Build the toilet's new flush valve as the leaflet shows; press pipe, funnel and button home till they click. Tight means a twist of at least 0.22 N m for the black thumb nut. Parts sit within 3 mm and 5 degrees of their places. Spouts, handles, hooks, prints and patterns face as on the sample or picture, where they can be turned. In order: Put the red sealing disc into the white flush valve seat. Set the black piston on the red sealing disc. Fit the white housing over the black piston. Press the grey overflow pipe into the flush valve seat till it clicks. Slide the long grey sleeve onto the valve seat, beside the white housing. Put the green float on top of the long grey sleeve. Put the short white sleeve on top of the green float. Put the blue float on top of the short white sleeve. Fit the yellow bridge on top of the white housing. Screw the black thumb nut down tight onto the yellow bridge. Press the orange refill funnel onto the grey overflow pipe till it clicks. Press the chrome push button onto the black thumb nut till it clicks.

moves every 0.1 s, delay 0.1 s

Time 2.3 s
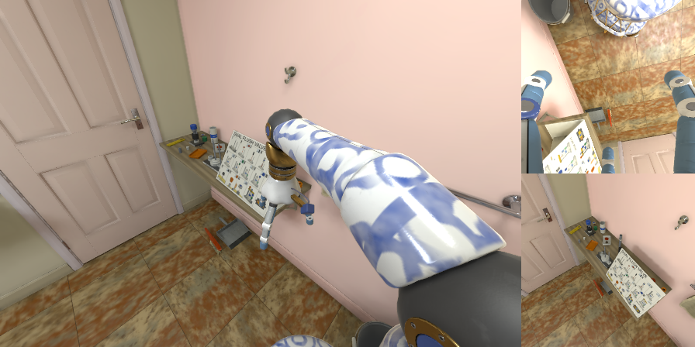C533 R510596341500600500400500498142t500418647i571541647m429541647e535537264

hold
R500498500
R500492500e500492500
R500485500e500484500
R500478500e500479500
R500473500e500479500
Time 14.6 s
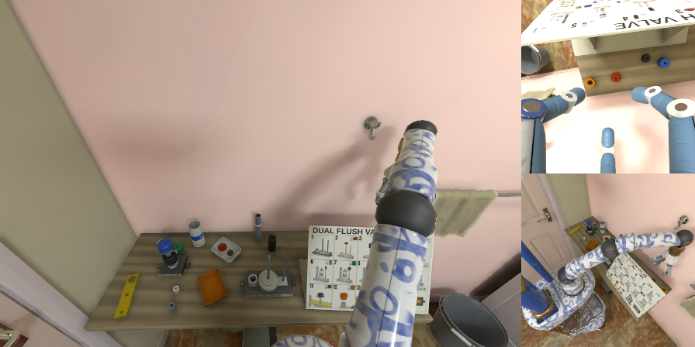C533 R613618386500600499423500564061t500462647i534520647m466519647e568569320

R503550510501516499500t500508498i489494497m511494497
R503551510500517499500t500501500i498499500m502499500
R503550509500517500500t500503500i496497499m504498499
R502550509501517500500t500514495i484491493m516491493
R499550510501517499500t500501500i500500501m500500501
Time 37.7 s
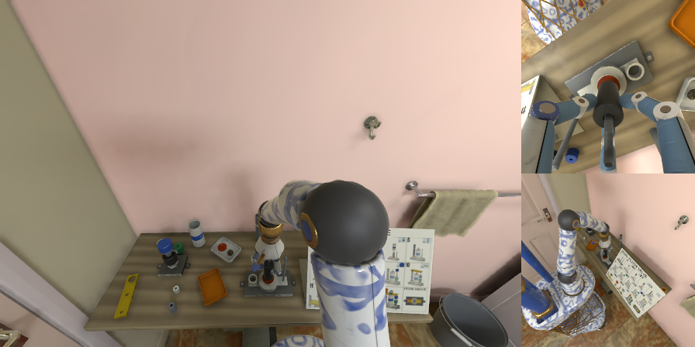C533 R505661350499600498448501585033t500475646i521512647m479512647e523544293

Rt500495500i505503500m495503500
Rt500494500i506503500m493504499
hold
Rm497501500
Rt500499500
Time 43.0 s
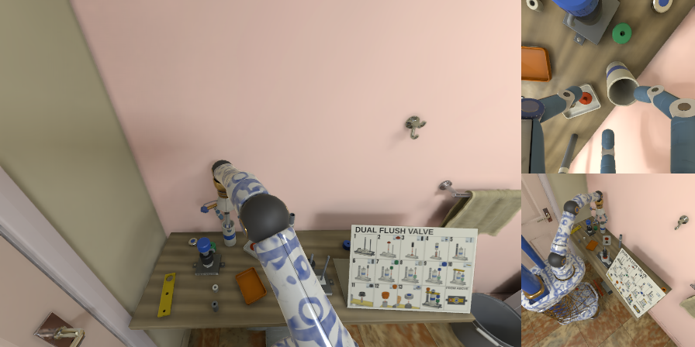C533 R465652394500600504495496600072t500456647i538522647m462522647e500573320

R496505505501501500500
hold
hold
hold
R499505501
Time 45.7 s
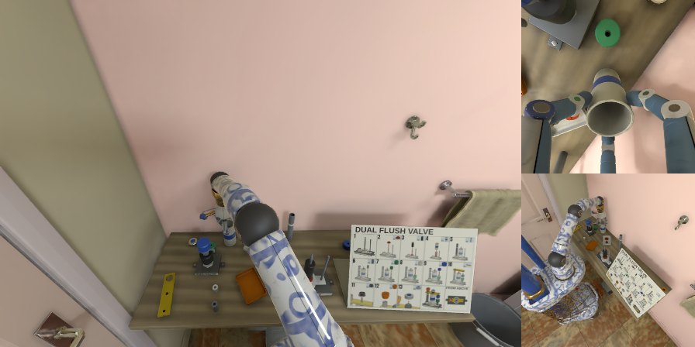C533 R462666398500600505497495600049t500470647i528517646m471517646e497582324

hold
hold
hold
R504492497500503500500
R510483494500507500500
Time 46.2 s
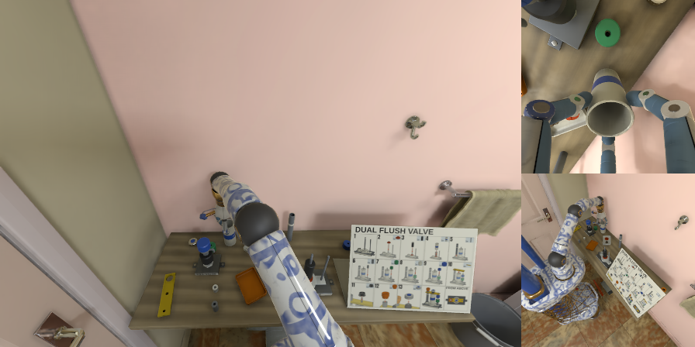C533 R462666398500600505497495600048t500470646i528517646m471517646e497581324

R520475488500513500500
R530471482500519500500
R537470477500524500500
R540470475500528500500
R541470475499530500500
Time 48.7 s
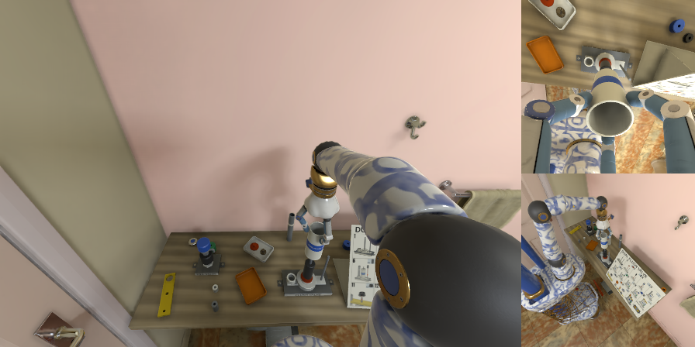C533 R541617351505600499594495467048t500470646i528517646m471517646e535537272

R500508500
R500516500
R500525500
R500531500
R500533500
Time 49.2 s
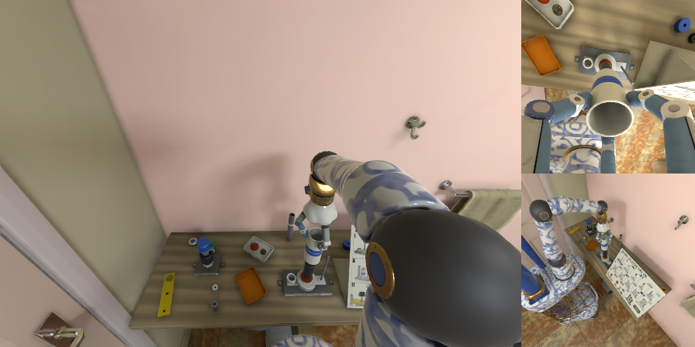C533 R541625351505600498594495467048t500470646i528517646m471517646e534538274

R500533500
R500533500
R501533500500500500500e486505518
R501532501e486506519
R500530501500500500500
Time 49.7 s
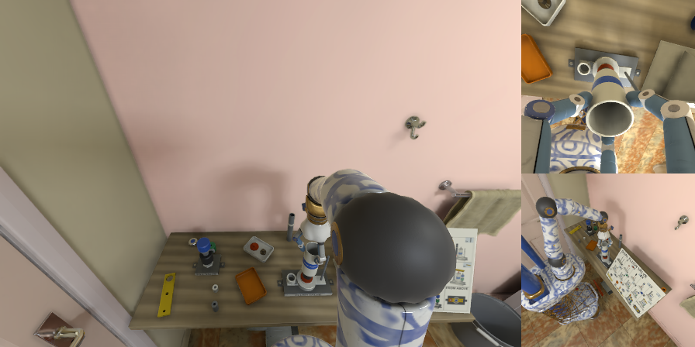C533 R541643351505600498594495467048t500470646i528517646m471517646e528540282

R500525500
R500517500
R500508499
R500502499
hold
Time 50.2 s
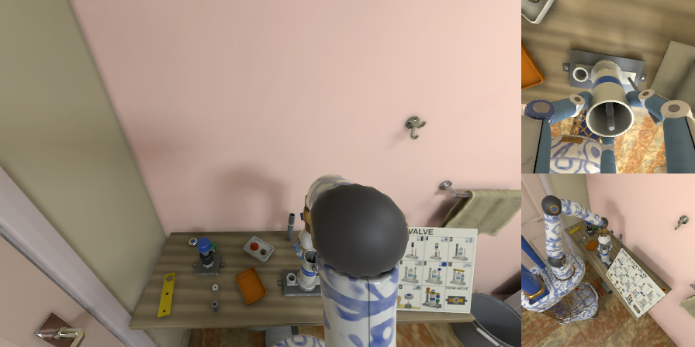C533 R541653351505600498594495467048t500470646i528517646m471517646e524542289

hold
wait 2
R501502501
R501504501
R501505501
R500505500500500501500
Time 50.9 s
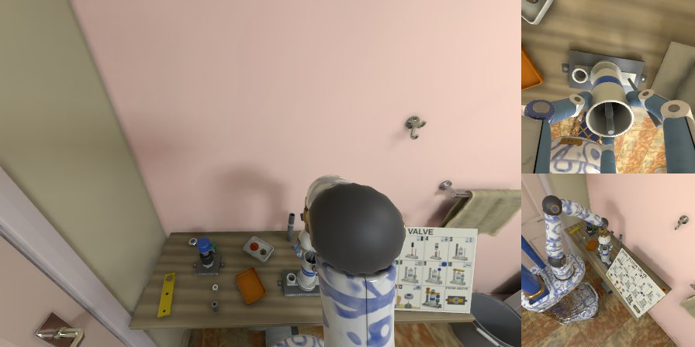C533 R541654351505600498594495467048t500470646i528517646m471517646e524542289

R500505499
R500505499
R500504500t500513496
R500504500i484489494
R500505500
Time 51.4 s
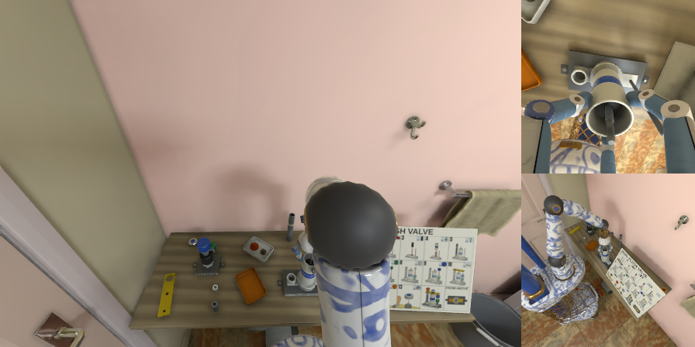C533 R541657351504600498594496467048t500470647i528517646m471517646e524543291

R500505500
hold
R500499500
hold
hold
hold
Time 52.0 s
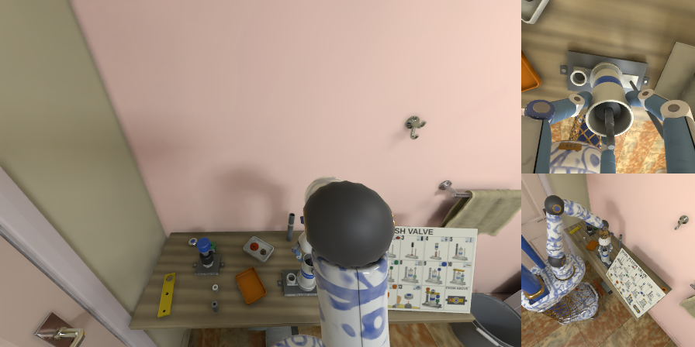C533 R541658351504600498594496467048t500470647i528516646m471516646e523544292

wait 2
R499500499t500508498i491494497m510494497
Rt500501500i499499500m501499500
Rt500499500i501500500m499500500
Rt500499500i501501500m499501500
Rt500498500i501501500m498501500
Rt500497500i502501500m498501500
Rt500491500i507504500m493504500
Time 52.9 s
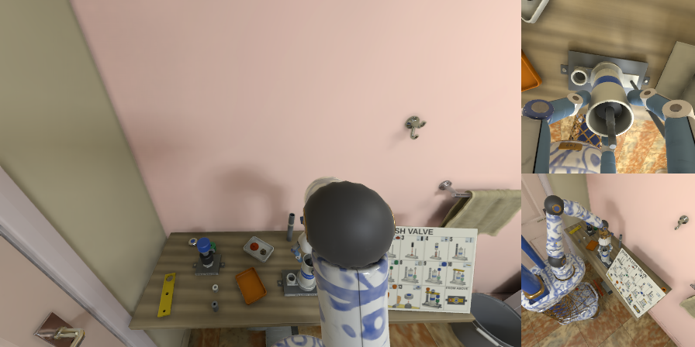C533 R541658351504600498594496467054t500467647i530518647m468518647e523543292

Ri506503500m495503500
Rm497502500
R500498500
R500492500500495500500
R500483501500489500500
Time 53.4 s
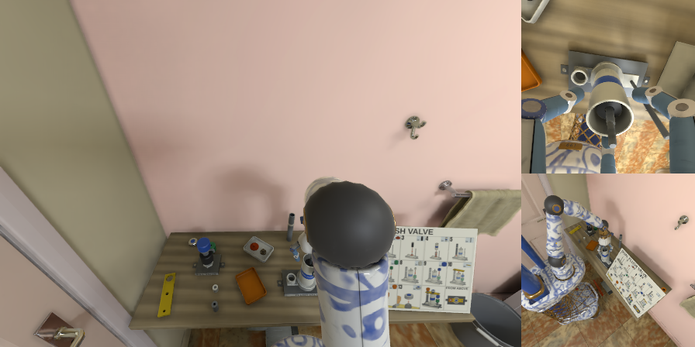C533 R541657351504600498594496467067t500458647i536521647m464521646e523543292

R499472503500481500500
R499465505500475500500
R498464510500471500500
R497466515500469500500
R496473523500468500500
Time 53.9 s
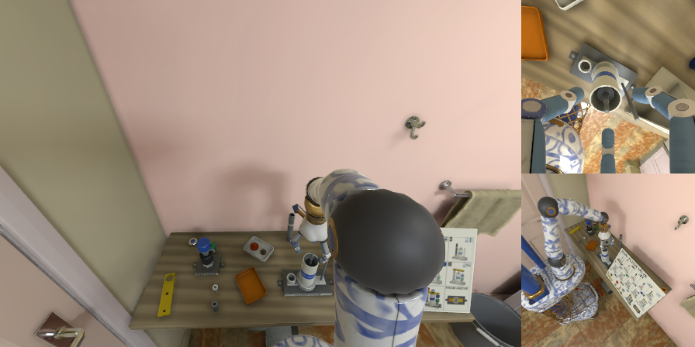C533 R540642354504600500600496508067t500458647i536521647m464521646e528540284

R496481528500468499500t500504499i498498500m502499500
R495491532499468499500t500509499i493496500m507496500
R494499534500468500500t500512500i490494500m510494500
R494504534500468501500t500501500i498499500m502499500
R494506533500468500500t500506499i492495498m508496498
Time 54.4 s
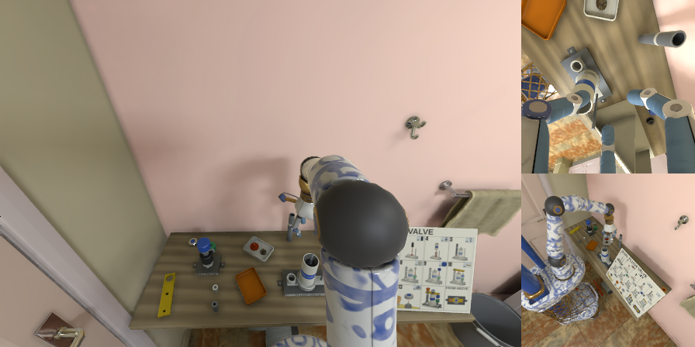C533 R538635370504600502579495562050t500468647i529517647m471517647e526543291

R493508534501468500500t500503500i496498500m503498500
R493510534501468500500t500504499i495497499m504497499
R492510535501468500500t500508498i490495497m510494497
R491509536501469501500t500501500i499500500m501500500
R492507536501472501500t500504499i495497499m505498499
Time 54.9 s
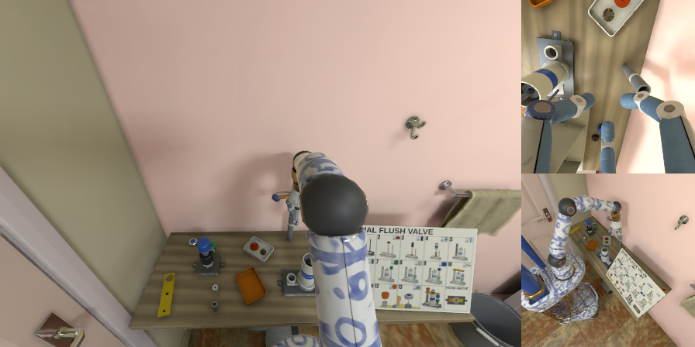C533 R534640388502600504532495595033t500475645i521512645m479512644e525551307

R494506532501476500500t500496501i505503502m496503502
R496507523501482500500t500497501
R498508514501488500500
R500505506501494500500
Ri501500500
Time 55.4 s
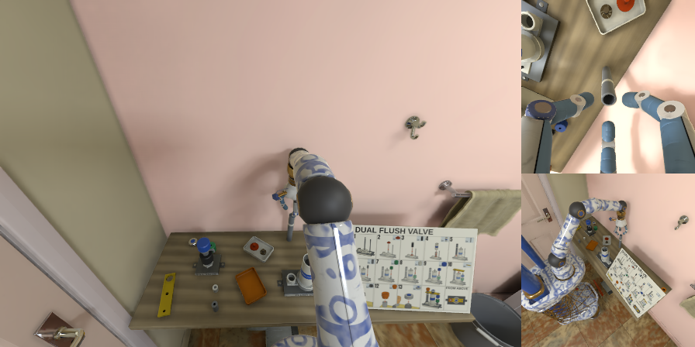C533 R531644400500600505498495600041t500472646i525515646m476515646e527560318

hold
hold
R501505501
R501511502
R501519502
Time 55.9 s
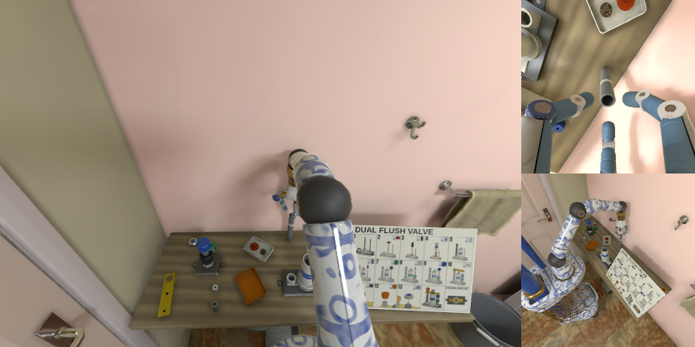C533 R531645401500600506497494600042t500471646i525514646m475515646e527560319

R501525500
R501523499
R500516500500500500500
R500508500
hold
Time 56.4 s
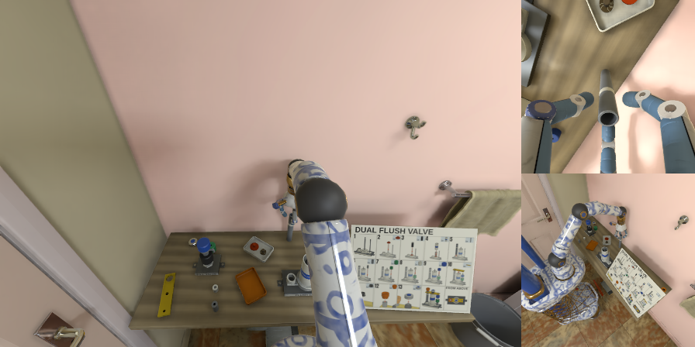C533 R531655401500600505497495600042t500471646i525514646m475515646e527563322

hold
Rt500502500i498499500m502499500
Rt500504500i496498500m504497500
Rt500504500
Rt500504500i496498500m504497500
Rt500504500i496498500m504498500
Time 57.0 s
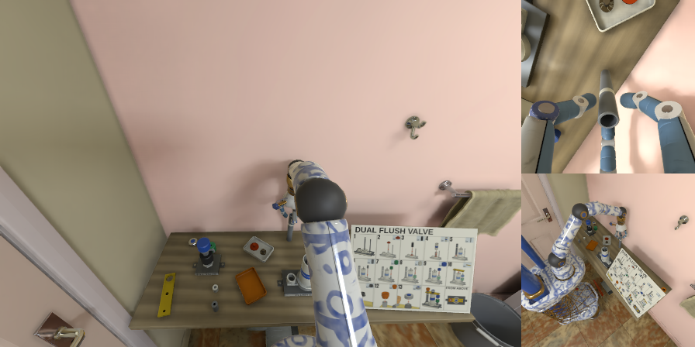C533 R531655401500600505497495600034t500475646i522513646m479512646e527564322

Rt500504500i496498500m504498500
Rt500504500i496498500m504498500
Rt500504500i496497500m504498500
Rt500504500i496497500m504498500
Rt500504500i496497500m504497500
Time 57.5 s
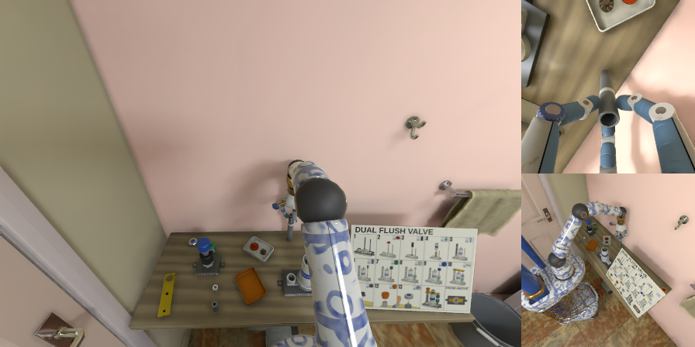C533 R531655401500600505497495600021t500481647i516509647m484510647e527563322

Rt500503499i495497498m504497498
Rt500509496i487493493m513492493
Rt500515492i480489487m520488487
Rt500517491i479488486m521488486
Rt500516491i480489487m520489487
hold
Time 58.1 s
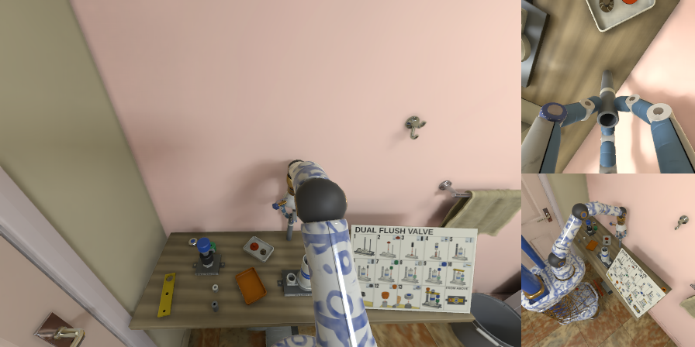C533 R531655401500600505497495600018t500483646i514508646m486508646e527564322

hold
R500493496500499500500
R499487491500498500500
R497485478500495500500
R496486465500491500500
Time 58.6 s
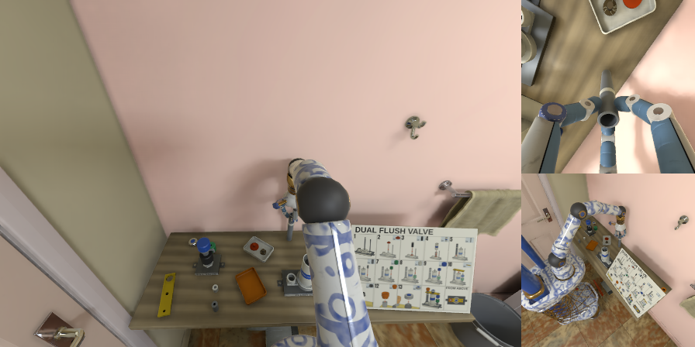C533 R531652398500600506495494600018t500483646i514508646m486508646e527561320

R496486456500487500500
R497485452499485500500
R497483452499484500500
R497482453499483500500
R496484452499483500500
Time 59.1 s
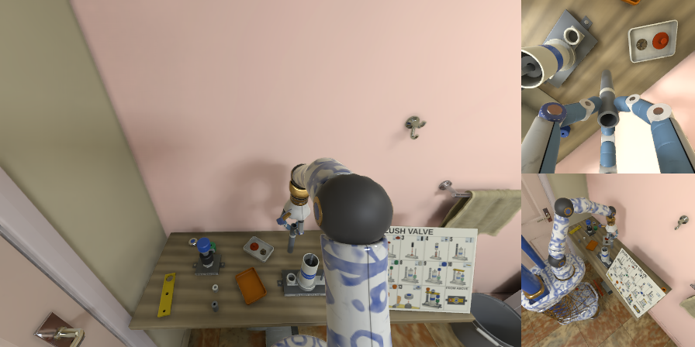C533 R529644375499600506471494595018t500483646i514508646m486508646e529547301

R495488453498485500500
R496494457498487500500
R496499463499490500500
R497504474499494500500
R498506485499497500500
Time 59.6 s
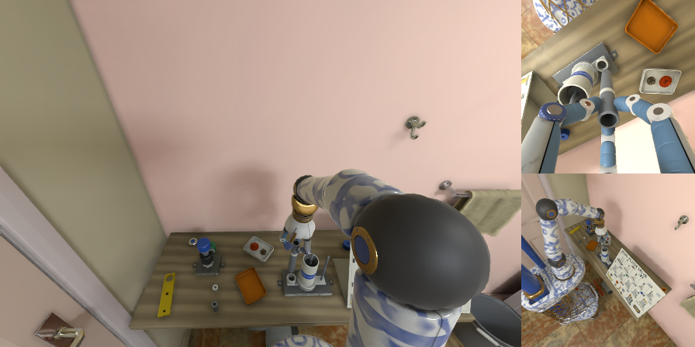C533 R527641353497600505450494586018t500483646i514508646m486508646e533539280

R500505494
R500502498499499500500
hold
hold
hold
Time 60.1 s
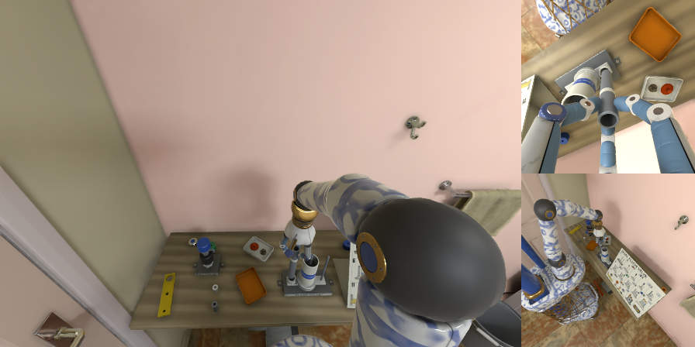C533 R527642351497600504448495585018t500483646i514508646m486508646e534538278

hold
R501502499
R501504498500500499500
R501505499
R500505500
R500505500
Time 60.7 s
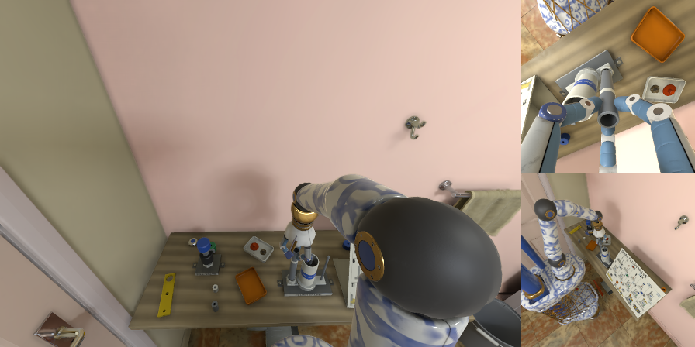C533 R527644350498600504448496585018t500483646i514508646m486508646e534539279

R500505499
R500505499
R500505500
R500504501
R500504500
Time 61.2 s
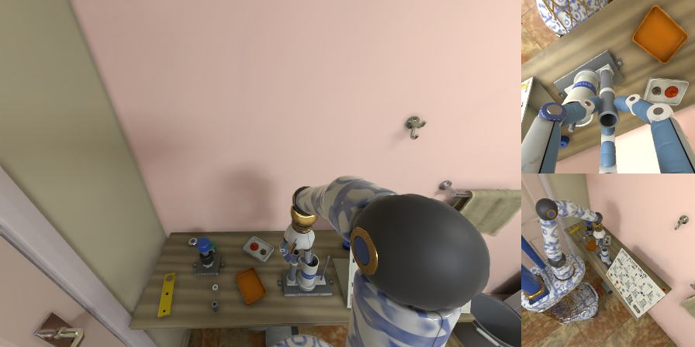C533 R527647350498600504448496585018t500483646i514508646m486508646e533539280

R500505500t500515492i481488488
R500505500
R500505500
R500505500
R500505500
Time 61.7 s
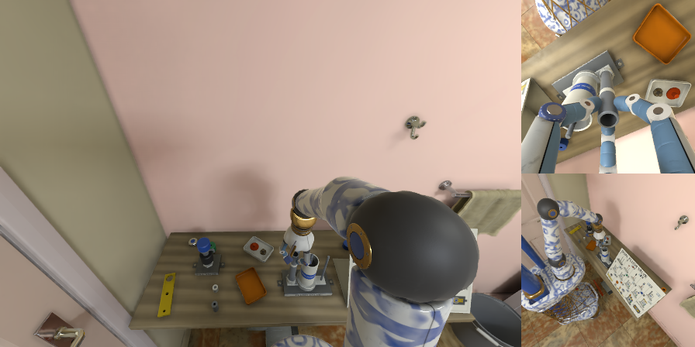C533 R527650350498600504448496585018t500483646i515508646m486508646e533539282

R500505500
R500500500
hold
R500500500
hold
